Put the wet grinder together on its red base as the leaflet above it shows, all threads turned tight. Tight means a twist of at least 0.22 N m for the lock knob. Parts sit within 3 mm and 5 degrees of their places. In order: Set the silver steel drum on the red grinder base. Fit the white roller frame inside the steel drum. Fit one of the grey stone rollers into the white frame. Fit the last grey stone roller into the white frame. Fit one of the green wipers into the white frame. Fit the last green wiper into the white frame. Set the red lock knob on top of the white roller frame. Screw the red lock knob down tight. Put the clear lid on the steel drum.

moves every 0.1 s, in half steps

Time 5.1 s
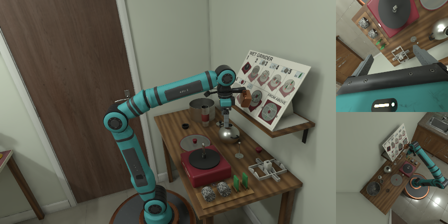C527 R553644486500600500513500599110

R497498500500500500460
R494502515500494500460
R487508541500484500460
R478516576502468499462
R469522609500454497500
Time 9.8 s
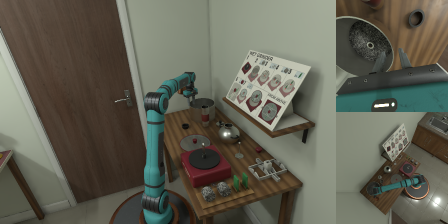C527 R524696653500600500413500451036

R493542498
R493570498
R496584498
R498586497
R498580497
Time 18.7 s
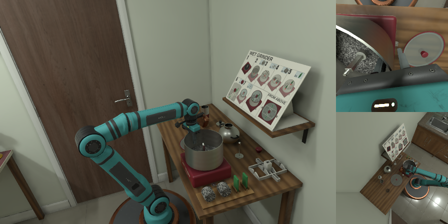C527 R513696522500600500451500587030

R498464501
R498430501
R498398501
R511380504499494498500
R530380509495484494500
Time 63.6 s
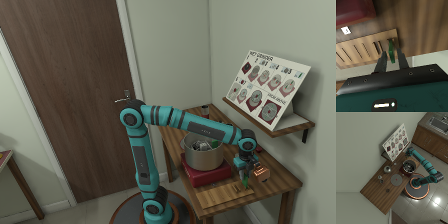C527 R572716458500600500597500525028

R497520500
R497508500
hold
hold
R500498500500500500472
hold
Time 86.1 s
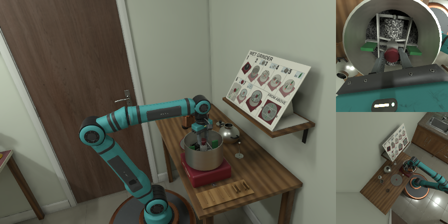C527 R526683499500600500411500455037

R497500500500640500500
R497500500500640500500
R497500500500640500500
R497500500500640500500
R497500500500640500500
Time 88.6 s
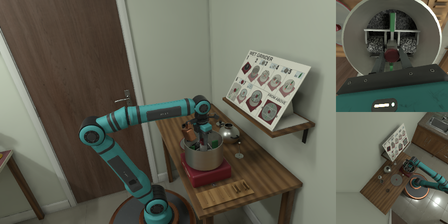C527 R526683499500600500547500412037

hold
hold
R497500500500498500510
hold
hold
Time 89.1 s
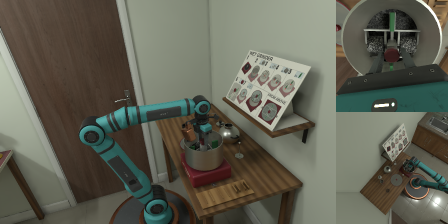C527 R526683499500600500547500412047

hold
R498498501500482500500
R498498501500440500500
R498498501500398500500
R500498500500370500500
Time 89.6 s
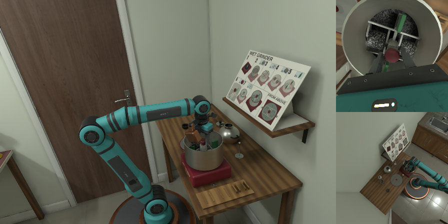C527 R526683499500600500576500435047

R500498500500362500500
R499498498500360500500
R497498500499362498500
R497498500499362498500
R498498501500362497500
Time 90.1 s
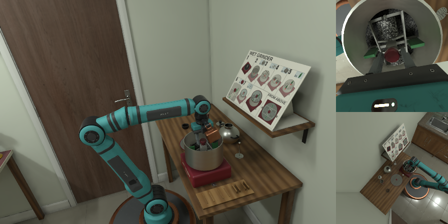C527 R526683499500600500595500532047

R498498501500360500500
R498500501500360500500
R497500500500360500500
R497498500500360500500
R497498500502360499500
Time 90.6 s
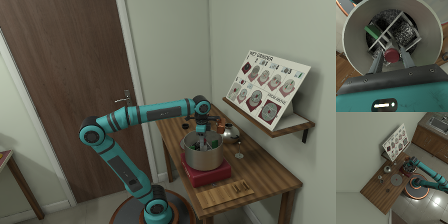C527 R526683499500600500520500598047

R500498500500362500500
R500498500500362500500
R500498500500362500500
R498498501500360500500
R497498500500360500500
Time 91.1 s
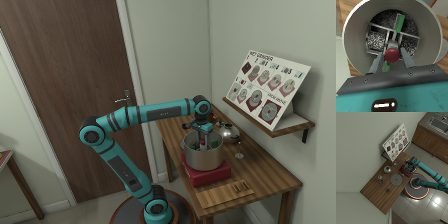C527 R526683499500600499426500567047

R497498500500360500500
R499498498501362502500
R500500500501362502500
R500500500500360500500
R498498501500360500500
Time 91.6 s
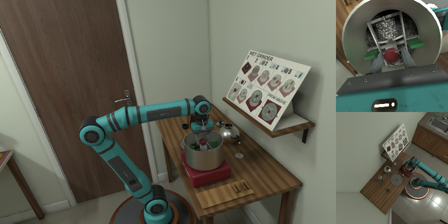C527 R526683499500600500404500471047

R498498501500360500500
R498498501500362500500
R498500501500362500500
R497498500500368500500
R497498500500406500500
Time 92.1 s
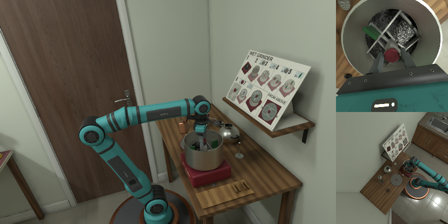C527 R526683499500600500474500403047

hold
hold
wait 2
R500498500
hold
R501500502
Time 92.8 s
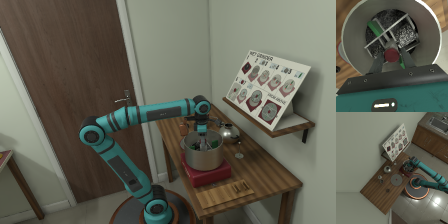C527 R526683499500600500486500401047

hold
R500500500500498500500
hold
hold
R498498501
R498498501499500498486
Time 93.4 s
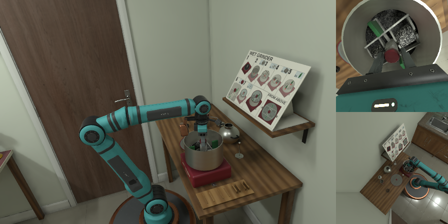C527 R527683499500600500487500401047

hold
hold
hold
hold
hold
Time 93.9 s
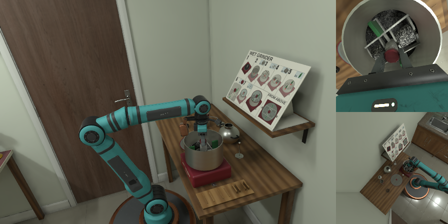C527 R527683499500600500487500401037

hold
hold
R498498501500508500500
R498498501500546500500
R498498501501592502500
R498498501501626502500
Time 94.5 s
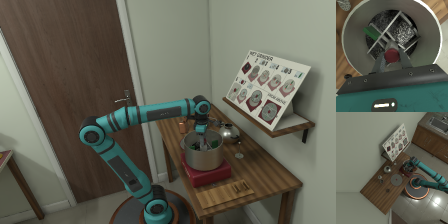C527 R526683499500600500456500410037

R498498501501636502500
R498498501500638500500
R498498501500638500500
R498498501500640500500
R498498501500640500500
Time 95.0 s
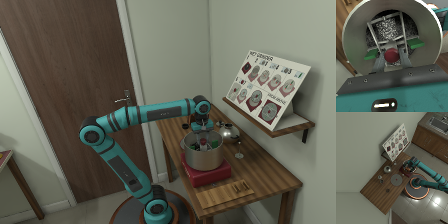C527 R526684499500600500400500491037

R498498501500640500500
R498498501502640499500
R498498501502640499500
R498498501500640500500
R498498501500638500500
